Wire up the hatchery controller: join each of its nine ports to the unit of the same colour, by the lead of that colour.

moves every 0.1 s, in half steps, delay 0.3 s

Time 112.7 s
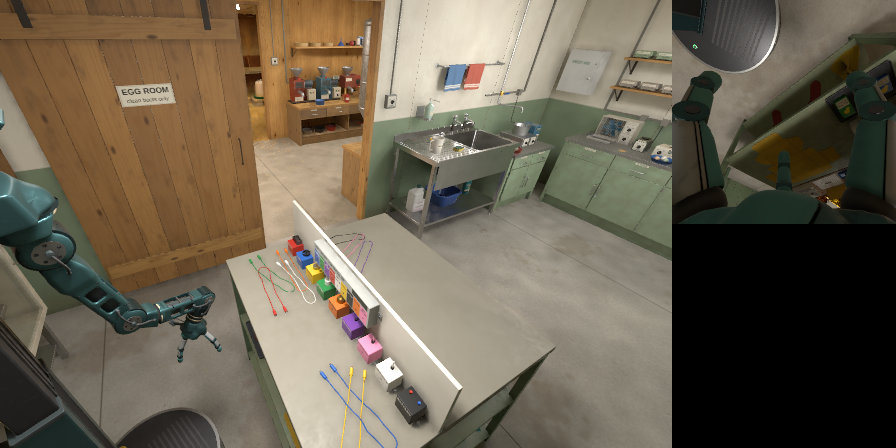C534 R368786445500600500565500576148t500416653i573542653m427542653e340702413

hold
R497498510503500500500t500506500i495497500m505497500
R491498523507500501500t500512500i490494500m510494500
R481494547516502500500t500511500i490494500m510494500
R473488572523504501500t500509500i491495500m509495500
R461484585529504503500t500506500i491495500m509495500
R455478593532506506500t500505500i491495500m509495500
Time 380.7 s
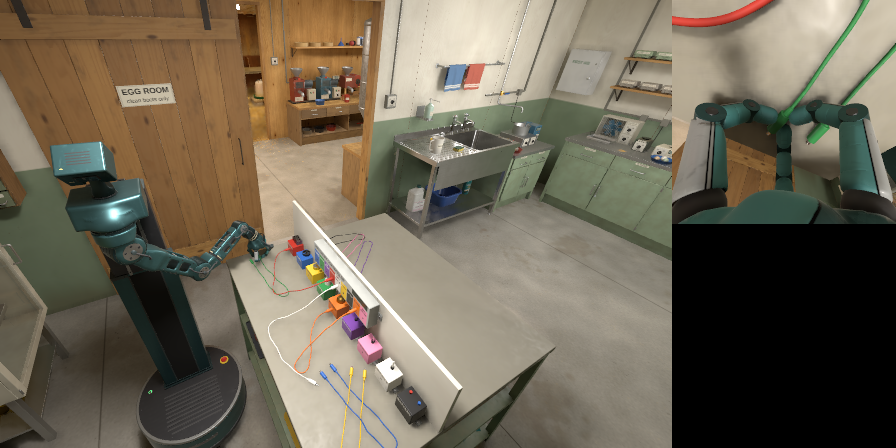C534 R407771565500600500417500444014t500483636i513508636m488507635e357732502

R500488500i497496498m501498499
R500482500i498497499m501498499
R500478500t500503498i499497499m500499500
R498476499i499497499m500499500
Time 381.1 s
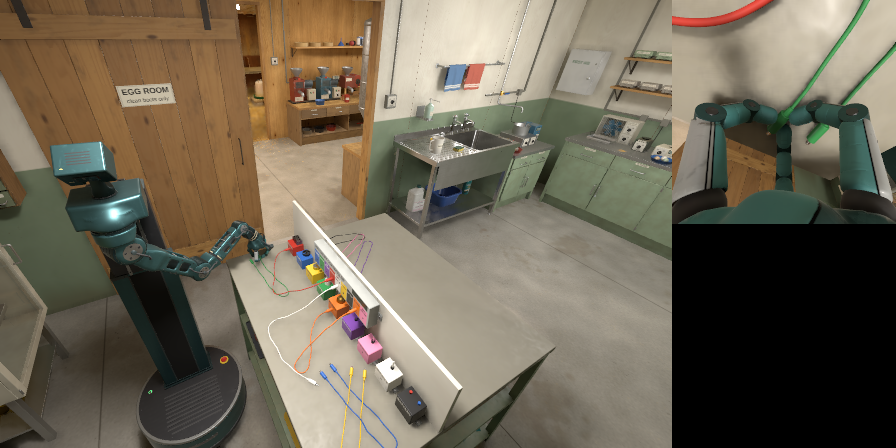C534 R407771565500600500417500444014t500483636i513507635m488507635e357732502

R498470499i499497499m500499500
R495456496i499497499m500498500
R491440492i499497498m500498499
R488428490502502501500i499497498m500498499
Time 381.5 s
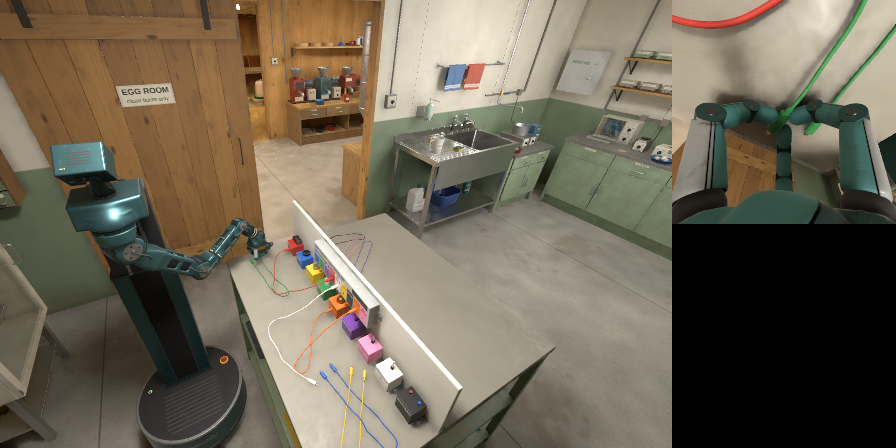C534 R407766564500600500417500444014t500483636i513508636m488507636e358731503

R491424492506504502500i499497498m500498499
R503420503513508503500t500504497i498497498m501498499
R515418513519512506500t500503498i499497499m500498500
R524414521525516508500i499497499m500498500
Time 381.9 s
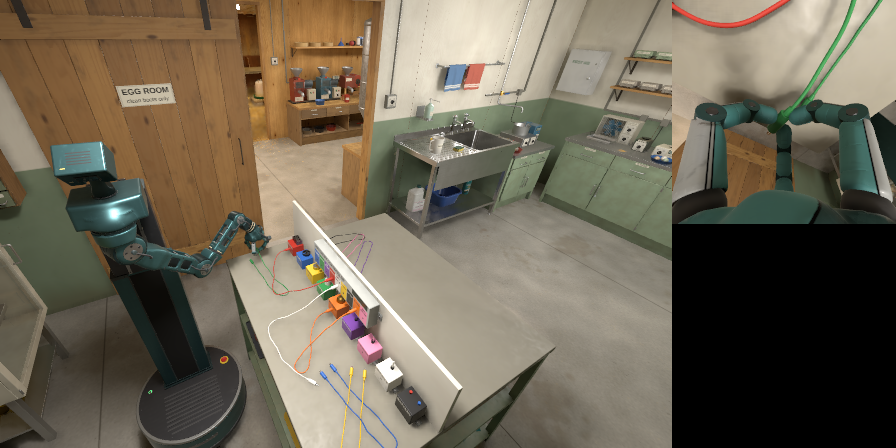C534 R405753563500600501416501445015t500483636i513508636m488507636e359729505

R530412526529518509500i499497499m500498500
R532408524532518509500i499497499m500498499
R534404521533518507500i499497499m500498499
R533398517533518507500i499497499m500498500
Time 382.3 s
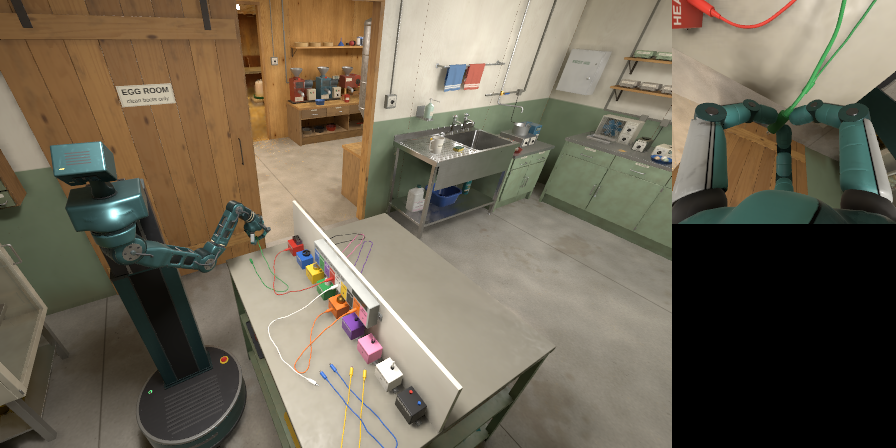C534 R408736567496598517411505454015t500483636i513508636m488507636e366722509

R531396513532518509500i499497499m500498500
R529394509532516509500i499497499m500498500
R527394505532514506500i499497498m500498499
R526394501532514506500i498497498m500498499
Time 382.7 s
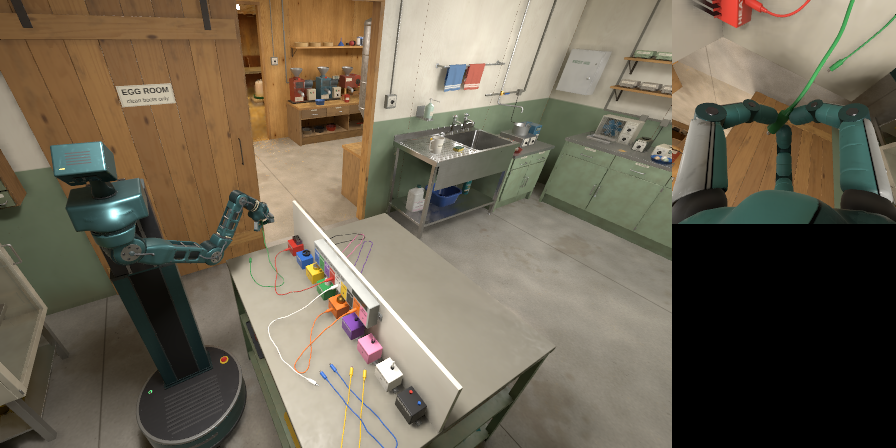C534 R415714572494591541406509468015t500483636i513508636m488507636e375712510

R524392497530512508500i499497498m500498499
R521390491529510506500i499497499m500498500
R519390487529510506500i499497499m500498500
R516392485529510506500i499497499m500498500
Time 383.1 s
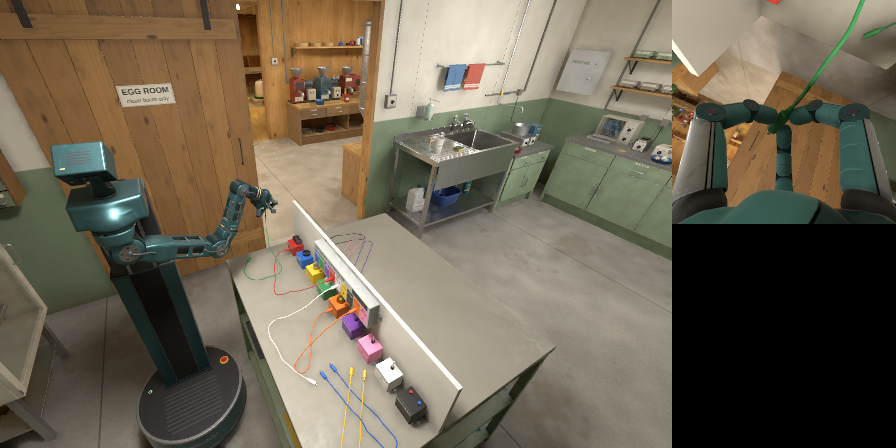C534 R421692573495579561402509480015t500483636i513508636m488507636e383702510

R513392482529510506500i499497499m500498500
R508392478527508505500i499497499m500498500
R505392475527508505500i499497499m500498500
R502392470527506505500i498497498m500498499
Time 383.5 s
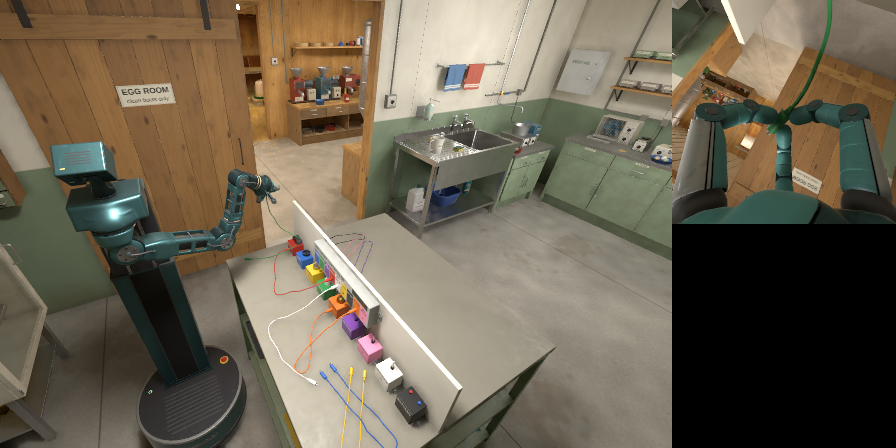C534 R425668571497564576401508489015t500483636i513508636m488507636e390692508

R499394467527506505500i498497498m500498499
R494394466526506504500i499497498m500498499
R491396464526504504500i499497499m500498500
R487396460526502504500i499497499m500498500
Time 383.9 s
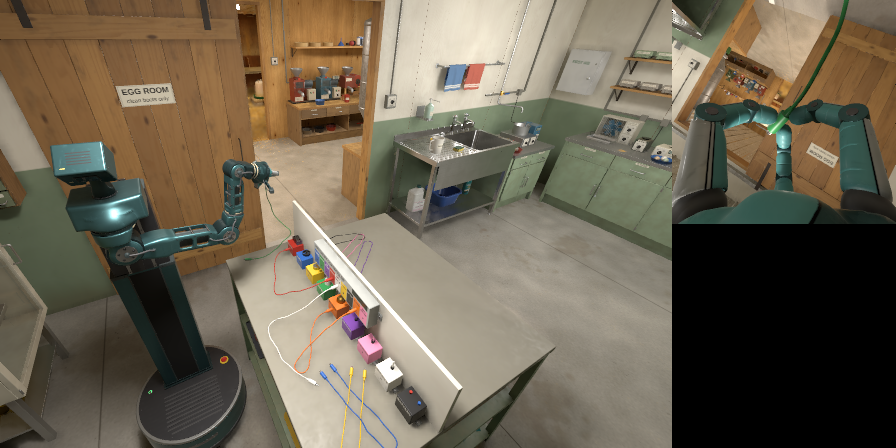C534 R426644566499548588400505496015t500483636i513508636m488507636e396681504

R481398458526502504500i499497499m500498500
R478400455524504502500i499497499m500498499
R475402455523502501500i499497499m500498499
R470406456521500503500i499497499m500498499
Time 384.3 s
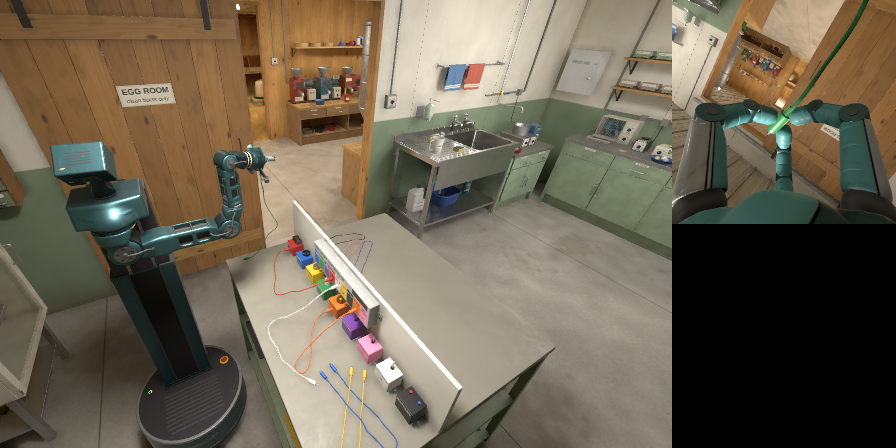C534 R424622558501530595400503500015t500483636i513508636m488507636e401669499

R468412457520500501500i498497499m500498500
R473430464517500501500i498497499m500498500
R481450473512500502500i498497498m500498500
R489474485i499497498m500498499
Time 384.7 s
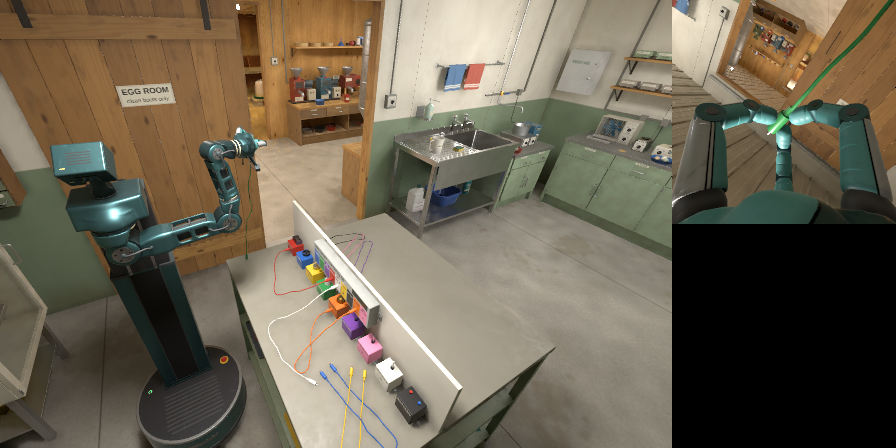C534 R418601549502514599400501501015t500483636i513508636m488507636e404657493

R497492497503500500500i499497498m500498499
Ri499497499m500498500
Ri499497499m500498500
Ri499497499m500498500
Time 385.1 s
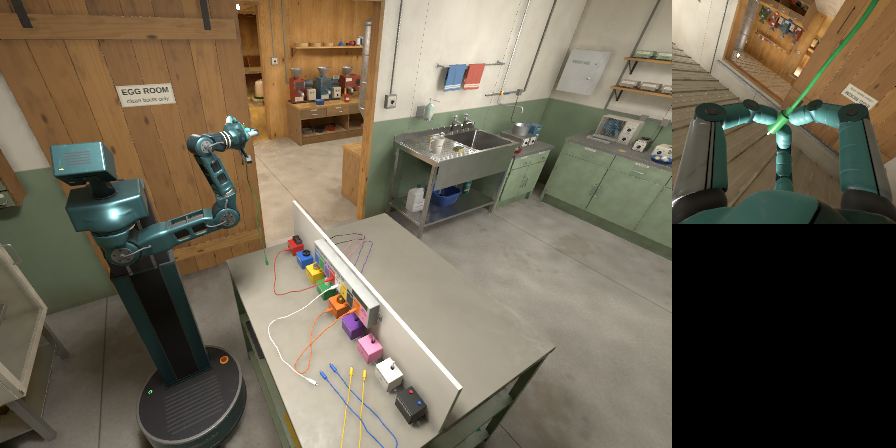C534 R415592544502507600400500502015t500483636i513508636m488507636e404653490

Ri498497498m500498499
Ri498497498m500498499
Ri499497498m500498499
Ri499497499m500498500
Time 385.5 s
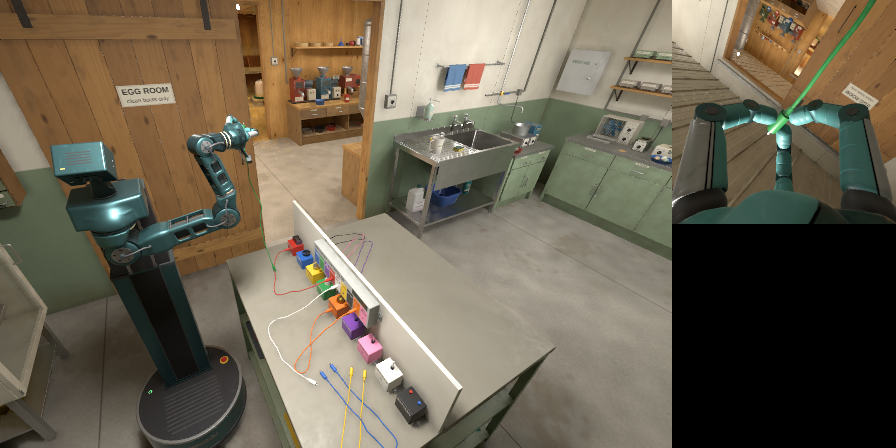C534 R415592544502507600400500502015t500483636i513508636m488507636e404653490

Ri499497499m500498500
Ri499497499m500498500
R498490496503500500500i499497499m500498499
R501476490506500500500i499497499m500498499
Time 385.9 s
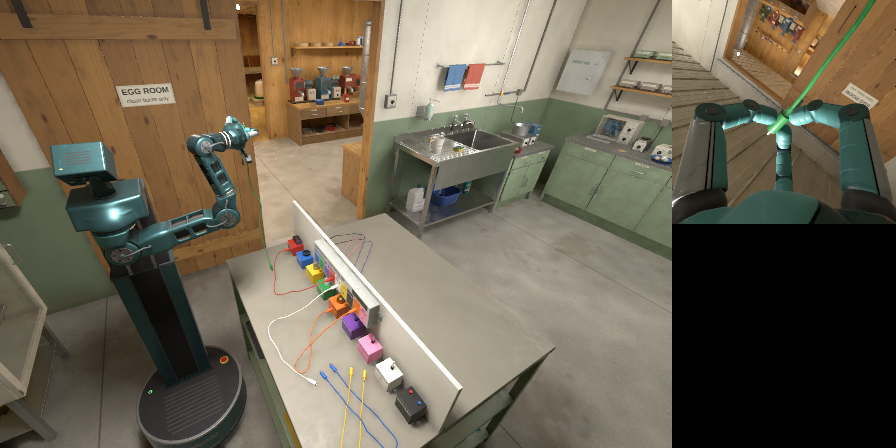C534 R415592544502507600400500502015t500483636i513508636m488507636e404653490

R501454483513500500500i498497499m500498499
R504428474521500500500i498497499m500498500
R504410464527500499500i498497499m500498500
R504400461530500499500i499497499m500498500
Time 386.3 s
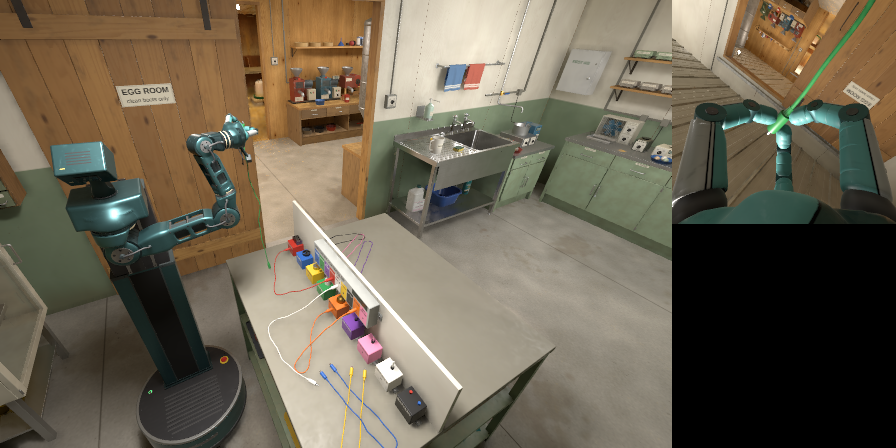C534 R415588543502504600400500502015t500483636i513508636m488507636e405651488

R506400463530500499500i499497498m500498499
R504402467530500499500t500504498i498497498m500497499
R503418471527500499500t500504497i498496497m501497498
R501442480520500498500i497496497m501497498
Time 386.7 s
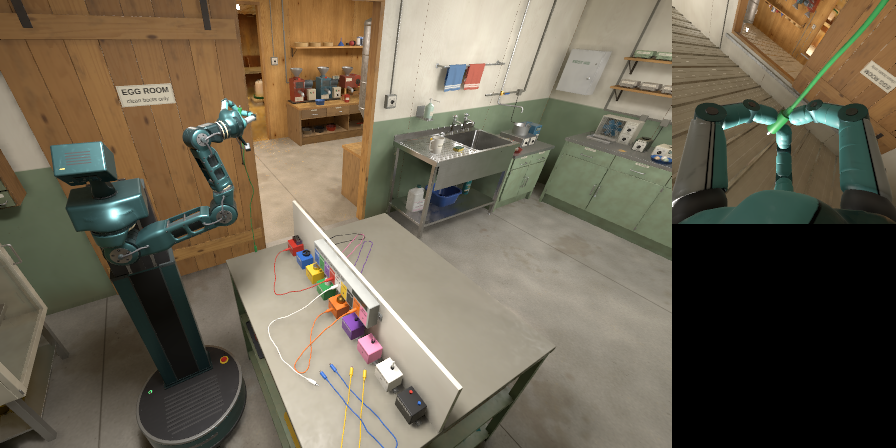C534 R416569536501485599400500501015t500483636i513508636m488507636e405642481

R502468488511500499500i497496497m501497498
R501486496t500504498i498496498m501497499
Ri498496498m500497499
R500500500t500503498i499498499m499498500
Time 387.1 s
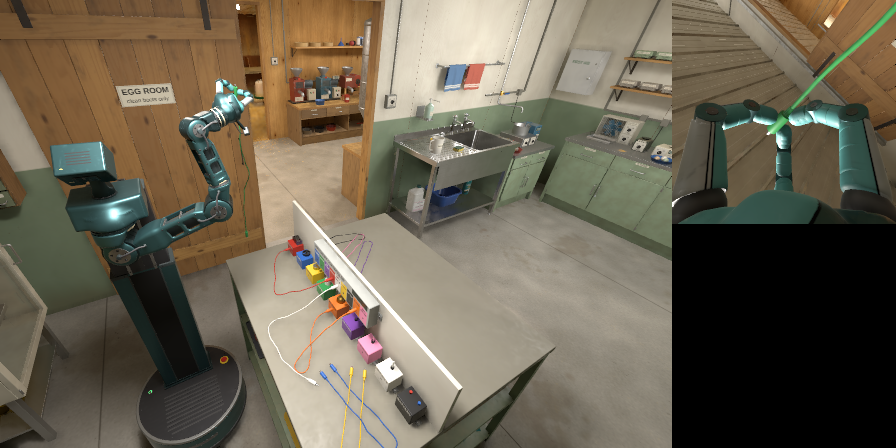C534 R417553531501469595400501501014t500483636i513507635m488507635e404637477

Ri499498499m499498500
Ri499498499m499498500
Ri499497499m500498500
Ri499497499m500498500
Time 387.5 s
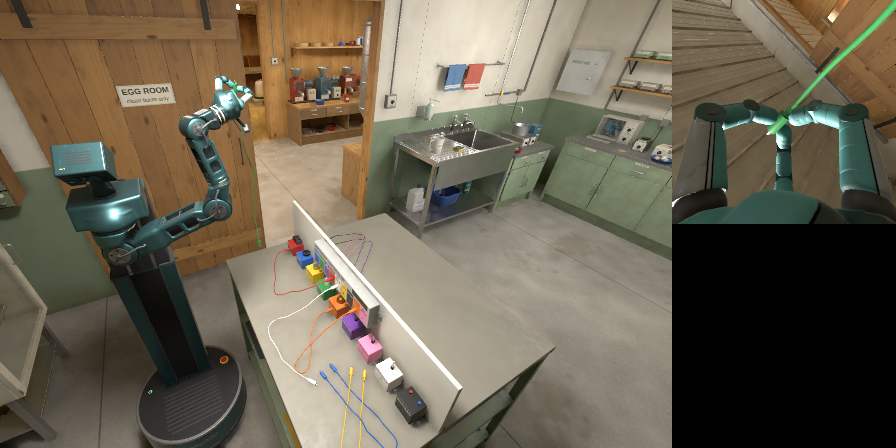C534 R417552530501468595400501501014t500483636i513508635m488507635e404636477

Ri499497499m500498500 B497500500
Ri499497499m500498499 B486500500
Ri499497499m500498499 B472500500
Ri499497499m500498499 B463500499
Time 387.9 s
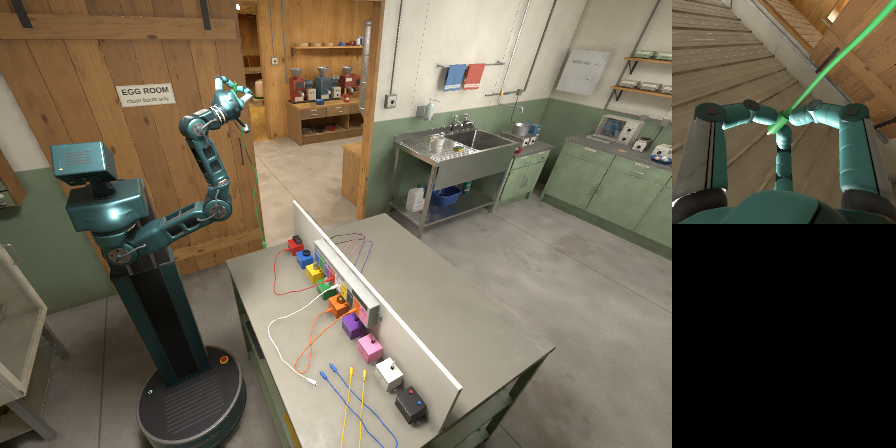C534 R417552530501468595400500501015t500483636i513508635m487507636e404636477

Ri499497499m500498500 B465500499
Ri499497499m500498500 B478500499
Ri499497499m500498500
Ri499497499m500498499
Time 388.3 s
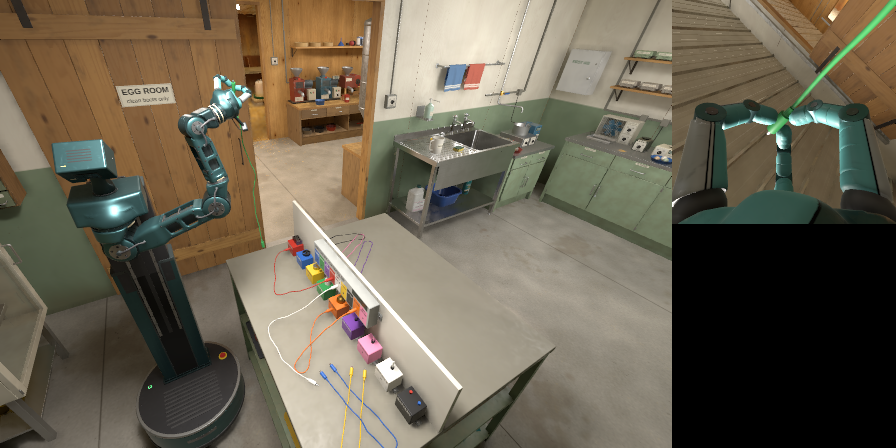C534 R411552540501468595400500501015t500483636i513508635m487507635e398636489

Ri498497499m500498499
Ri498497499m500498499
Ri498497499m500498500
Ri499497499m500498500
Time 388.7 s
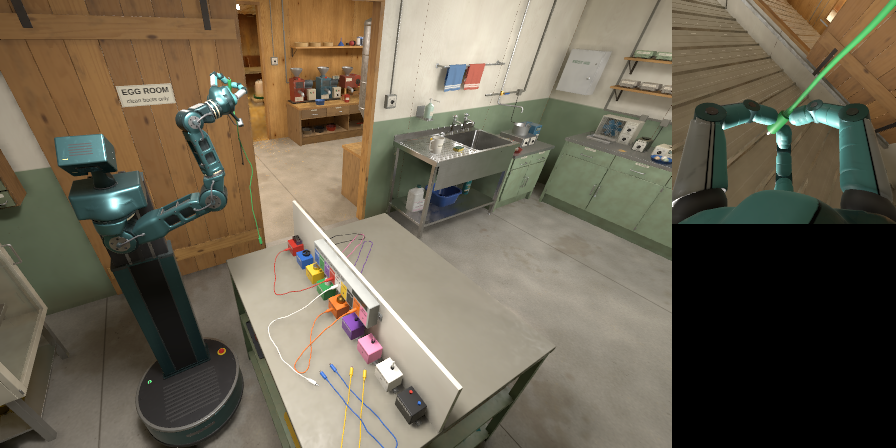C534 R410552543501468595400500502015t500483636i513508636m488507636e397636490

Ri499497499m500498500
Ri499497498m500498499
Ri499497498m500498499
Ri499497498m500498499
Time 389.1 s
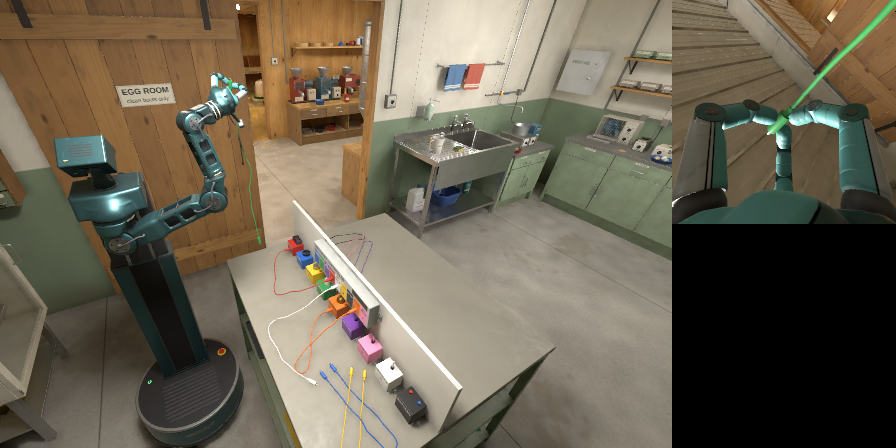C534 R409552545501468595400501501015t500483636i513508636m487507636e397636490

Ri499497499m500498500
Ri499497499m500498499
Ri499497499m500498499
Ri498497499m500498499
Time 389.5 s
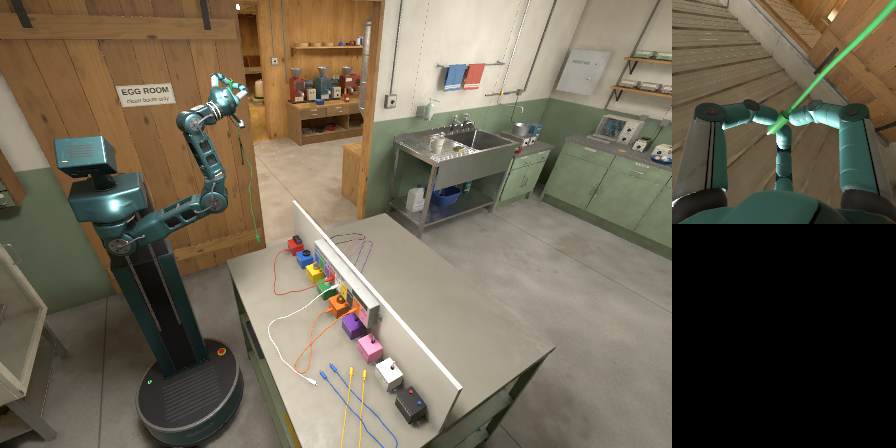C534 R410552543501468595400500501015t500483636i513508635m487507636e397636490

Ri498497499m500498500
Ri498497499m500498500
R500508506i499497499m500498500
R505528510497496500500i499497499m500498500
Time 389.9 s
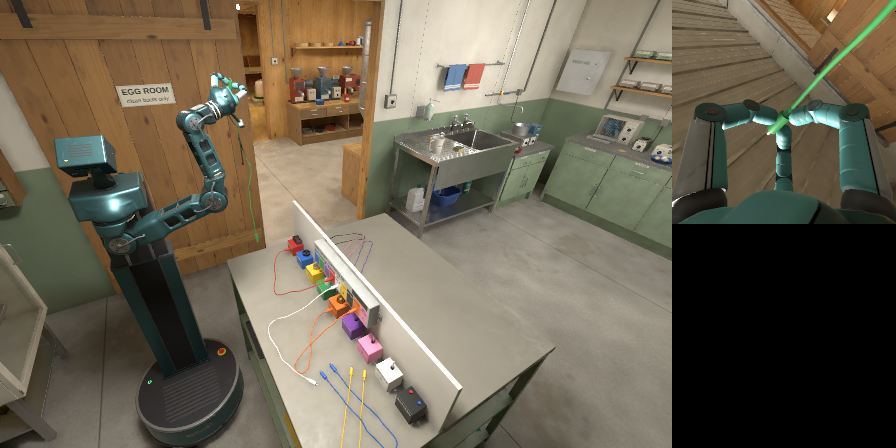C534 R410552543501468595400500501015t500483636i513508636m487507635e397636490

R514554514497492500500i499497498m500498499
R523578522496488499500i498497498m500498499
R528594529493486499500i498497498m500498499
R528602532493486499500i499497499m500498500
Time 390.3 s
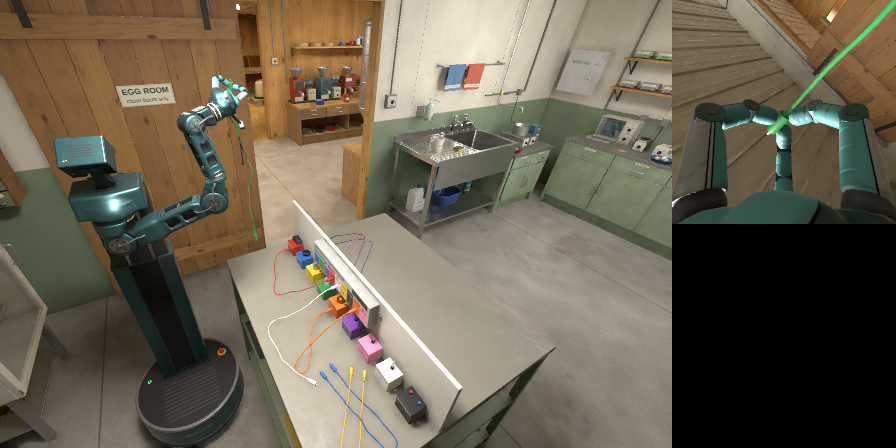C534 R410556545499469595400500499015t500483636i513508636m487507636e398642491

R527602531493486499500i499497499m500498500
R524600528493486499500i499497499m500498500
R519590521494488500500i499497499m500498499
R511576512494492500500t500503499i498497499m500498499
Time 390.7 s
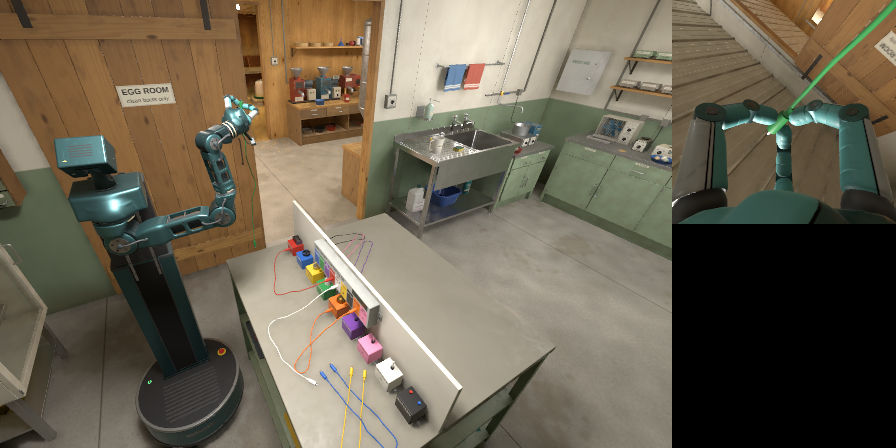C534 R415573550491472596400501491015t500483636i513508635m487507636e401655493

R505558504497494500500i498497499m500498499
R498540499i498497499m500498500
R497524497t500503498i499497498m500498499
R497514497498500499500i499497498m500498499
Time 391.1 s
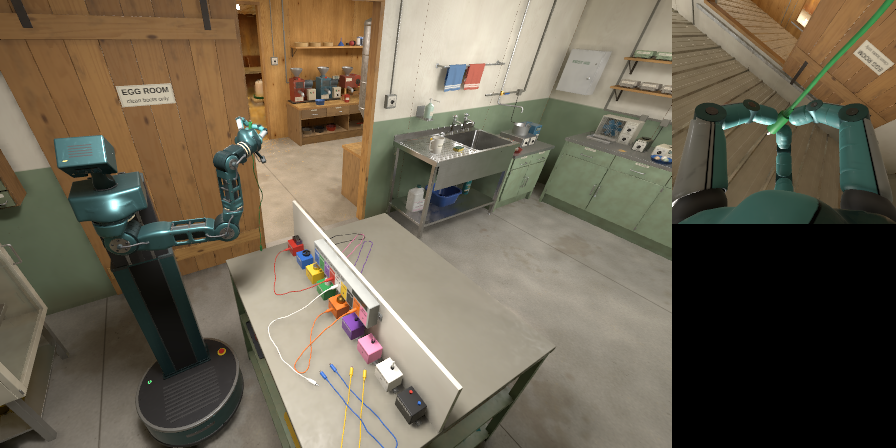C534 R419594555483477596402500483015t500483636i513508636m488507636e401674493

R498508499i499497498m500498499
R498506499i499497499m500498500
R498504499i498497499m500498500
R498504499i498497499m500498500
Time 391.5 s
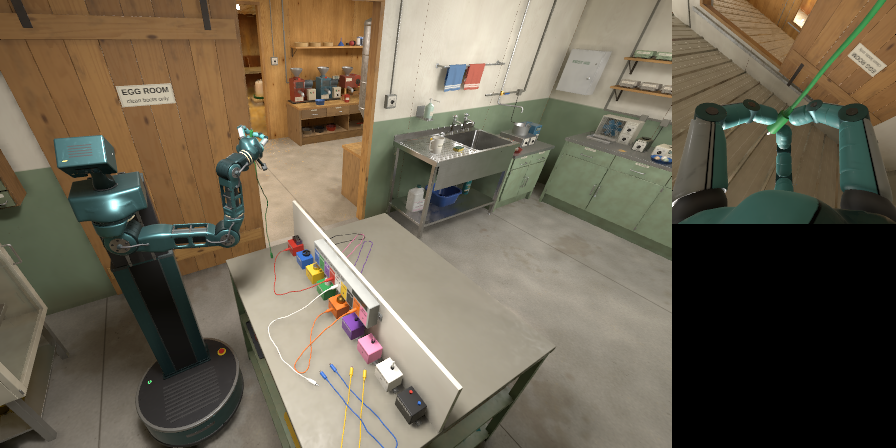C534 R418599554482477596402500482015t500483636i513508635m488507635e401678493

R498504499i498497498m500498499
R500506500i499497498m500498499
R500506500i499497498m500498499
R498506499i499497499m500498500
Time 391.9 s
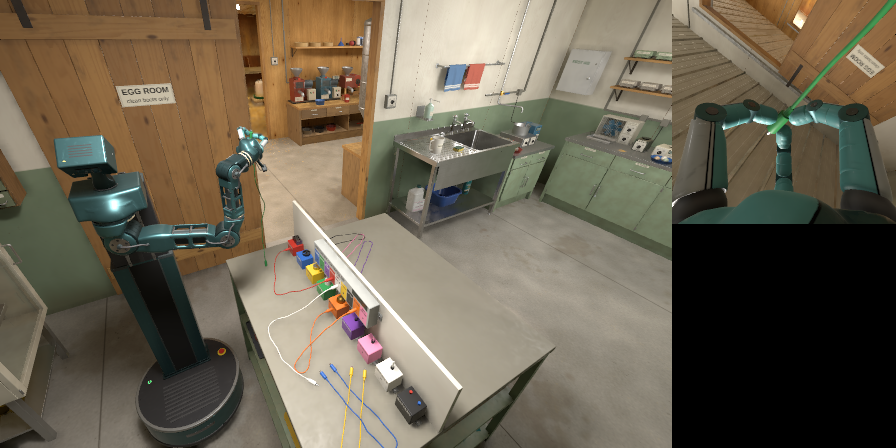C534 R418600554482477596402500482015t500483636i513508636m487507636e401679493

R498504499i499497499m500498500
R498504499i499497499m500498500
R498504499i498497499m500498499
R498504499i498497499m500498499
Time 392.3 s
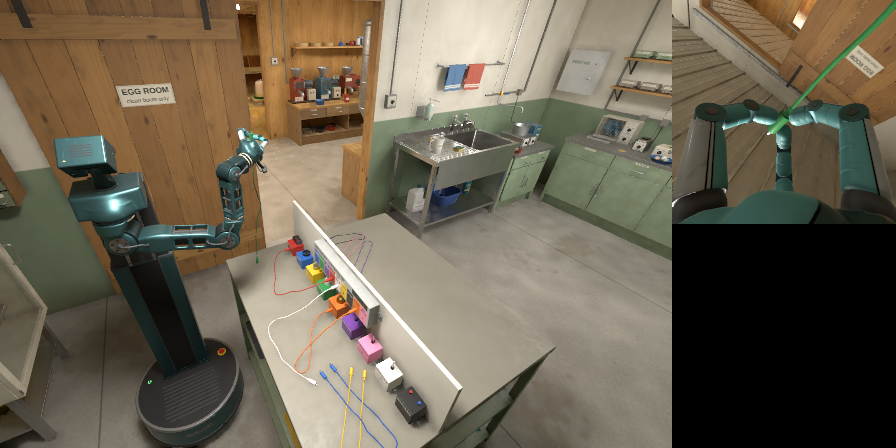C534 R418602554482477596402500482015t500483636i513508635m487507636e400680492

R498504499i498497499m500498499
R498506499i498497498m500498499
Ri499497498m500498499
R499504502i499497498m500498500
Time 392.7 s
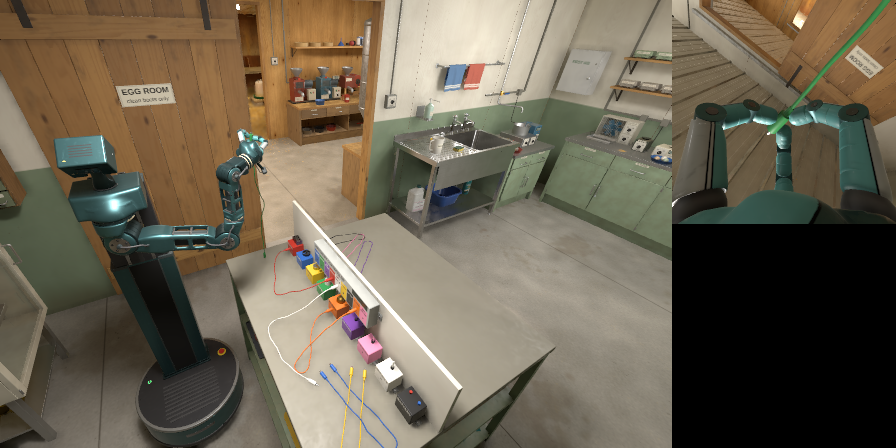C534 R418603554482477596402500482015t500483636i513508636m487507636e400681492

R497506500i499497499m500498500
Ri499497499m500498500
R498504499i499497499m500498499
R498506499i498497498m500498499
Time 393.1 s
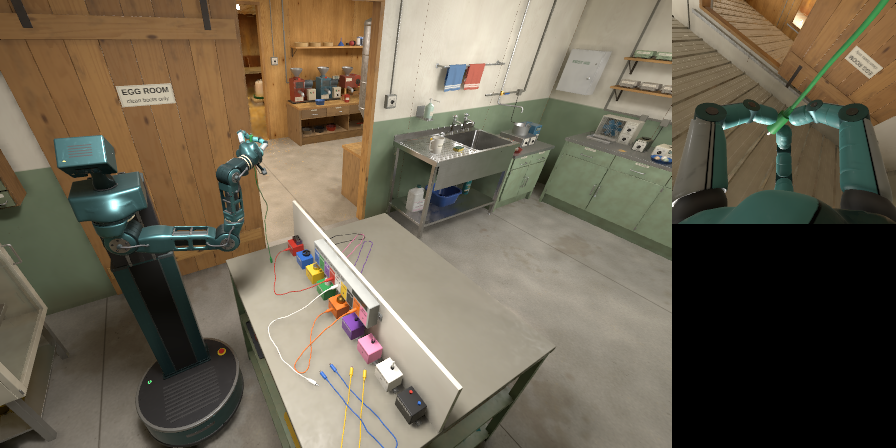C534 R418604554482477596402500482015t500483636i513508635m487507635e400682492

R494510495498498499500i498497498m500498499
R485516487496496499500i498497499m500498500
R475526476493494499500i499497499m500498500
R463538466488490495500i499497499m500498500
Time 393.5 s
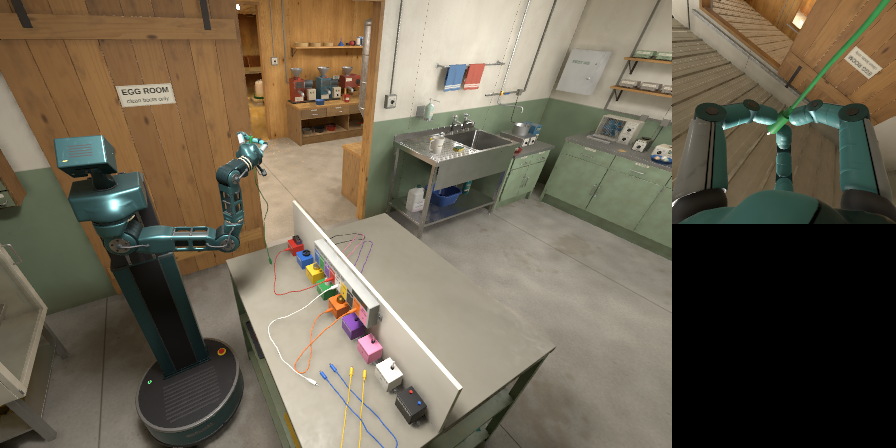C534 R417605554482477596402500482015t500483636i513508635m487507635e400684492

R453548457484486494500i499497498m500498499
R448552450483484496500i498497498m500497499
R446554449481484494500t500504498i498497498m501497499
R445554450481484494500i497496498m501497499
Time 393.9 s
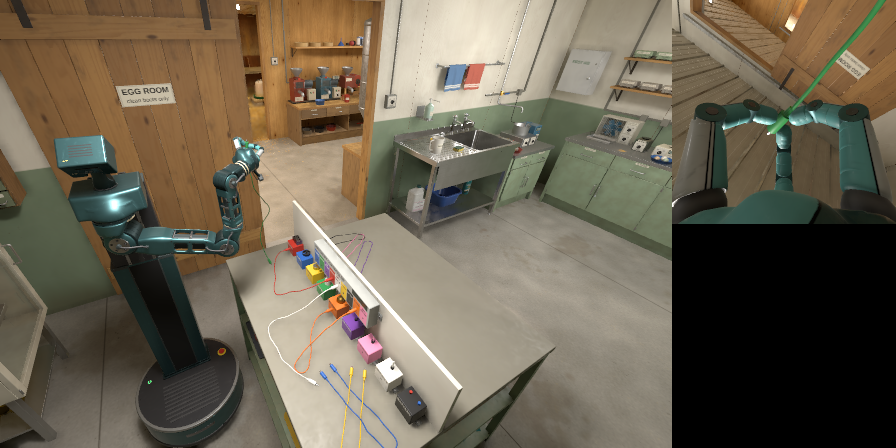C534 R411612548476484596403501476015t500483636i513508636m487507636e400687486

R447556452481484494500t500504497i497496498m501497499
R449556449484484494500i497496498m501497499
R458548457488486495500i498496498m501497499
R477526475t500504498i498496498m501497499
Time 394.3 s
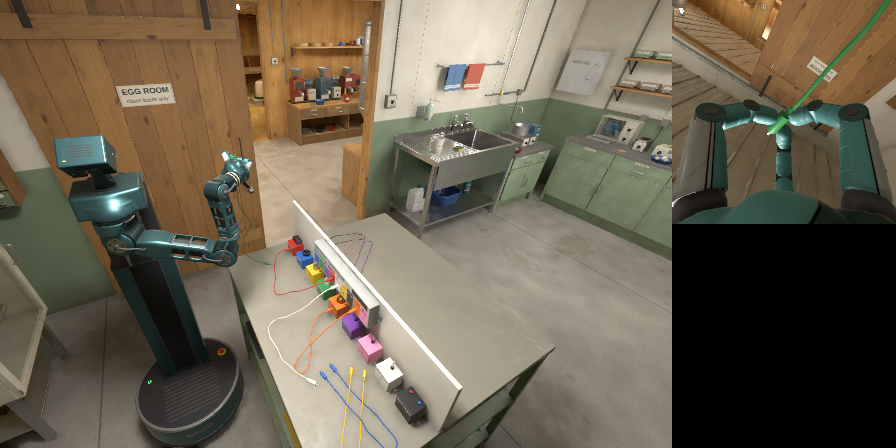C534 R400624537466498594406500466014t500483636i513507635m488507635e400692476

Rt500503498i498497498m500497499
R500500503498500499500t500502499i499498499m499498500
Rt500503499i499498499m499498500
Ri499497499m499498500
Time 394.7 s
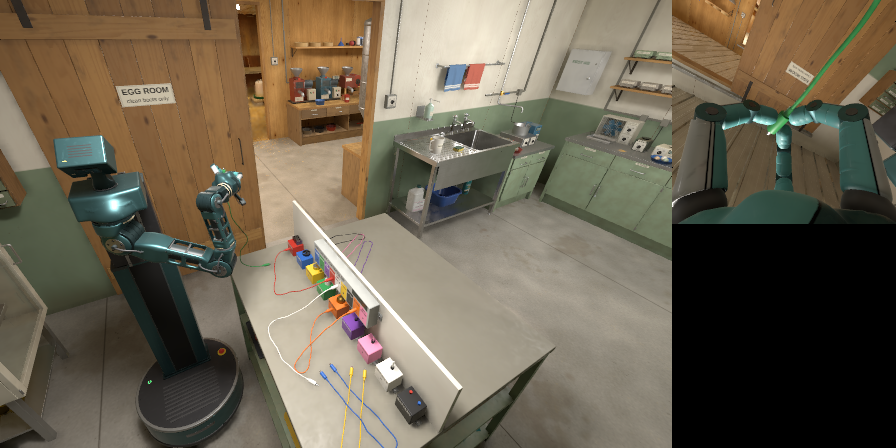C534 R393632530459505591409500459014t500483636i513507635m488507635e399696470

Rt500503498i499497499m500498500
Ri499497499m500498500
R498502496i499497499m500498499
R487524478497498500500i499497499m500498499
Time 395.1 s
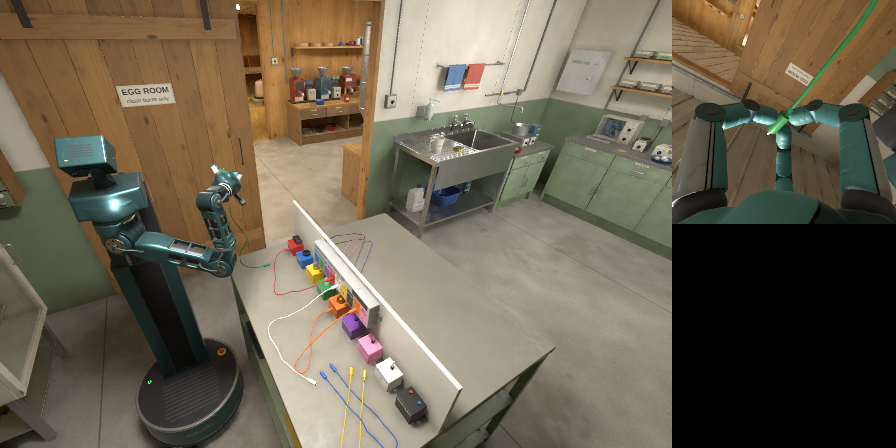C534 R393632530459506591409501459015t500483636i513508636m487507636e400695470

R475550455i499497498m500498499
R473562440498498499500i498497498m500498499
R472566437i498497498m500498499
R474566438t500504498i498497498m501497499
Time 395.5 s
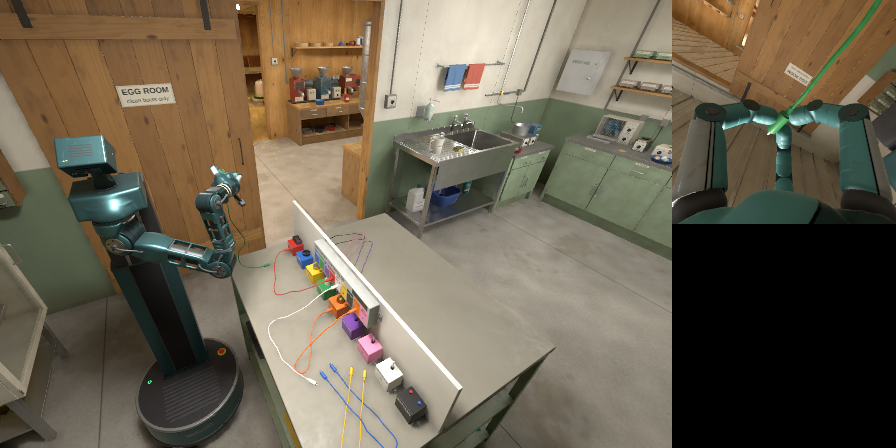C534 R392634529459506591409500459015t500483636i513508636m487507636e399697469

R478568442497500500500i497496498m501497499
R490568450493504499500i497496498m501497499
R505568457490508497500i497496498m501497499
R524570465484512494500i498496498m501497499
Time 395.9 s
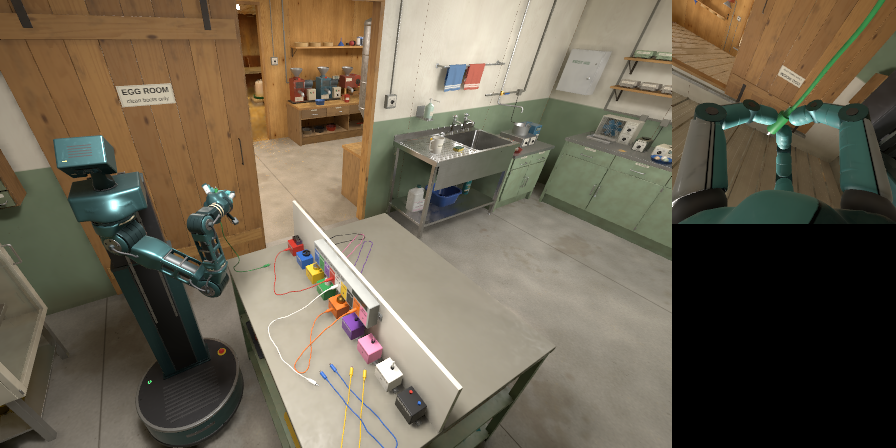C534 R385650514459507591409500458014t500483636i513508635m488507635e389713454

R542572473478516495500t500503498i499498499m499498500
R551570478477518493500i499497499m500498500
R551570480475520492500t500504498i498497499m500497500
R551570486475522492500i497496498m501497499
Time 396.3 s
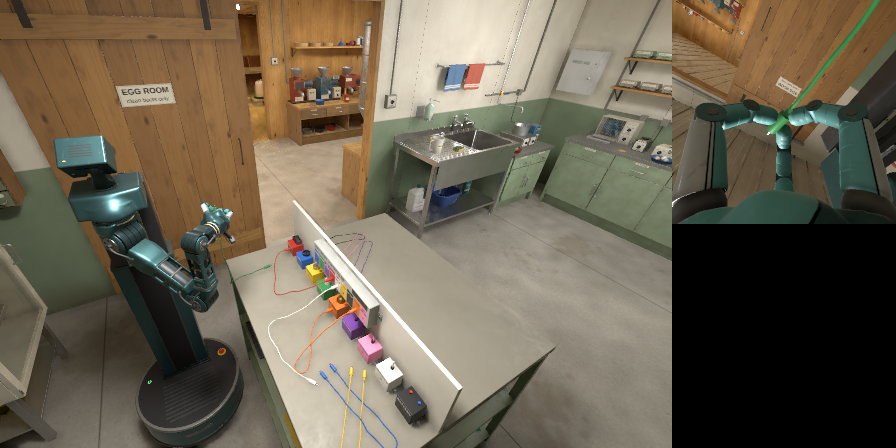C534 R387663506464514592407500464014t500483636i513507635m488507635e382720449

R553568493475520495500i497496497m501497498
R557568504477520496500i497496497m501497498
R559566517476518498500i497496498m501497499
R561564523476518498500i498496498m501497499
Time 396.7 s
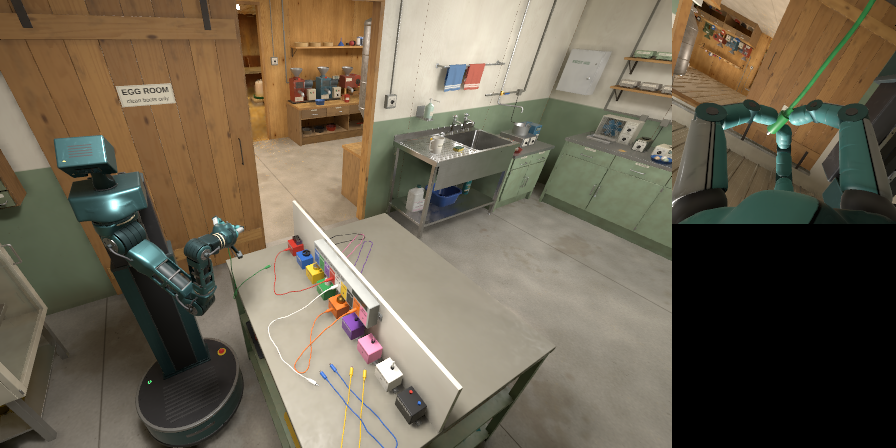C534 R400680502481533592402500480014t500483636i513507636m488507636e378725451

R560562525477518499500i498496498m501497499
R560562525479520497500i498496498m501497499
R557562525479520497500i498496498m500497499
R553562521476520500500i498496498m500497499
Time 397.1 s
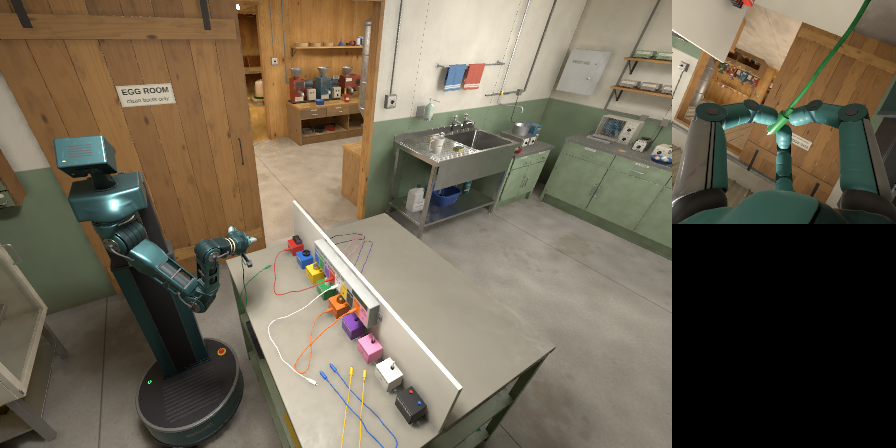C534 R413695505493549587400499492014t500483636i513507636m488507635e377729459

R547562519475520505500i498496497m500497499
R538560514474520506500i498496497m500497499
R531558510472522508500t500504497i498496498m500497499
R526558506470522511500i498496498m500497499
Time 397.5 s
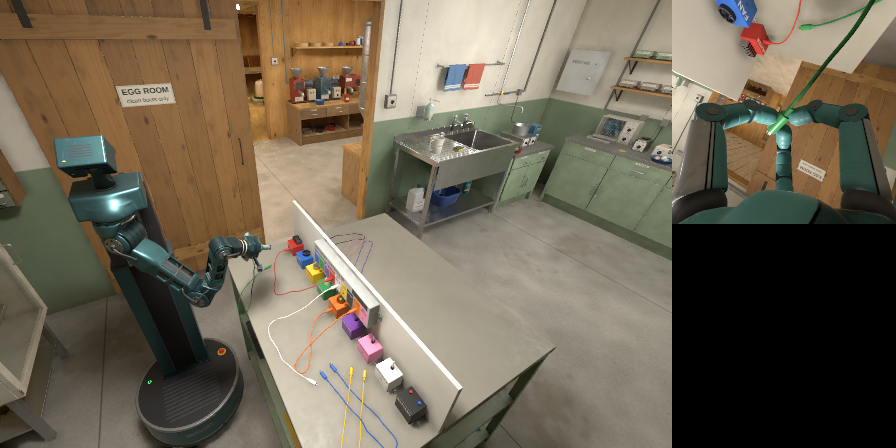C534 R425709510504563578400498506014t500483636i513507636m488507636e375731468

R526558506470522511500i498496498m500497499
R526558506470522511500t500504498i498496498m500497499
R526560506470522511500i498496498m500497499
R526560506471522512500i498496498m500497499
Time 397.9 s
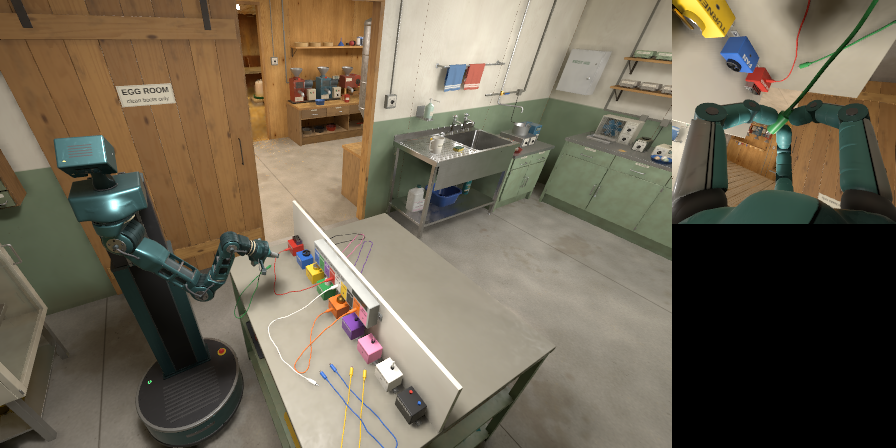C534 R432722511509578562403494522014t500483636i513507635m488507635e374732477

R526560506471522512500i498496498m500497499
R526558506470522511500i498496498m500497499
R526558506470522511500i498496498m500497499
R526560506470520511500i498496498m500497499
